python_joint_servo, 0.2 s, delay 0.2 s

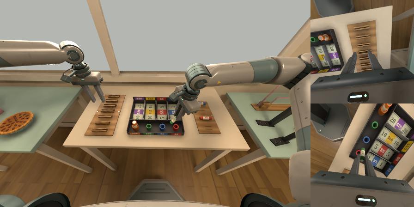R joints 97 39 -96 131 -92 80 -18, 467 -119 132, 8 10 -99, 93 35 11, 17. L joints 118 54 -120 112 103 -78 52, 555 325 168, 0 0 -100, 1 100 0, 44. Torso joints 680. Base. Head 0 47. Camera 136 0 585, 68 0 -73, 0 -100 0
right.servo_j([1.695, 0.672, -1.673, 2.293, -1.604, 1.394, -0.315])
right.gripper.move(0.017)
left.servo_j([2.061, 0.936, -2.092, 1.947, 1.792, -1.358, 0.899])
left.gripper.move(0.044)
torso.move(0.680)
base.move(0.000, 0.000, 0.000)
head.move(0.002, 0.814)

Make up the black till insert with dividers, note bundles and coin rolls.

right.servo_j([1.787, 0.179, -1.749, 2.124, -1.567, 1.617, -0.134])
right.gripper.move(0.000)
left.servo_j([2.061, 0.938, -2.092, 1.948, 1.792, -1.357, 0.899])
